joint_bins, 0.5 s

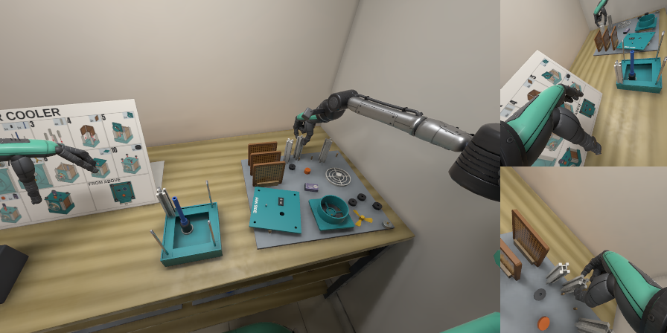R joints 77 52 -82 65 84 -44 -1, 644 -351 106, 0 0 -100, 97 23 0, 15, tips 15 27 124, 16 69 125, 7 44 75, -10 40 66, -21 39 60. L joints 49 63 -35 87 99 -77 -35, 501 322 192, -13 -11 -98, -64 77 0, 96, tips 15 12 123, 21 -106 124, 4 -106 125, -13 -107 122, -28 -104 102. Torso joints 310. Base. Head -14 41. Camera 109 -20 549, 69 -18 -70, -23 -97 1

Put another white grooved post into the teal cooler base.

128 128 128 129 128 128 128 8 128 133 128 128 122 128 128 128 128 128 128 128 128 128 128 128 128 128 128 128 128 128 255 128 128 128 128 128 128 128 128 128 128 128 128 128 128 128 128 128 128 128 128 128
